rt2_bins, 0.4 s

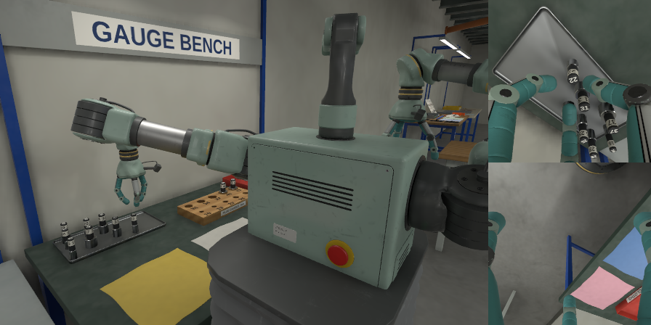R 452 -21 1181, 0 0 -100, 0 100 0, 142, tips 0 -82 147, 71 41 147, -71 41 147. L -25 688 984, 1 0 -100, -26 -97 0, 34, tips 0 25 147, 22 -13 147, -21 -13 146. Base. Camera -481 -213 1372, 73 63 -26, 65 -76 0

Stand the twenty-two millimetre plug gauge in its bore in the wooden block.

0 128 128 128 128 128 128 0 128 128 128 128 128 128 128 128 128 125 129 116 128 128 128 194 128 128 128 128 128 128 128 128 128 128 128 128
